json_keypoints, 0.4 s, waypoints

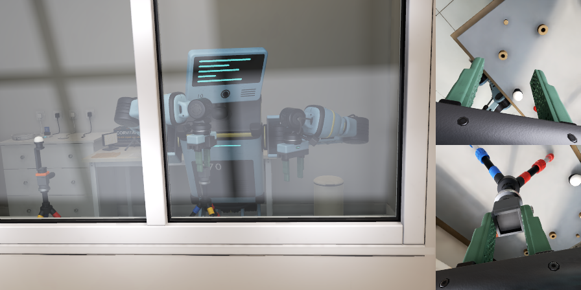R 473 -27 283, -1 0 -100, -87 49 1, 30. L 432 286 235, 0 0 -100, 68 -74 0, 56. Base. Camera 2051 221 643, -98 -12 -17, -11 99 -4
{"right": {"points": [473.9, -27.1, 402.8, 494.7, -39.4, 282.7, 451.3, -14.7, 283.0]}, "left": {"points": [431.9, 286.0, 355.5, 457.1, 258.5, 235.3, 405.9, 314.2, 235.6]}, "base": [0.0, 0.0, 0.000]}

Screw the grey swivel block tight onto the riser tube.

{"right": {"points": [475.1, -25.4, 399.8, 475.7, -35.9, 279.8, 472.5, -16.1, 279.7]}, "left": {"points": [432.3, 286.4, 355.3, 457.5, 258.8, 235.1, 406.3, 314.5, 235.4]}}
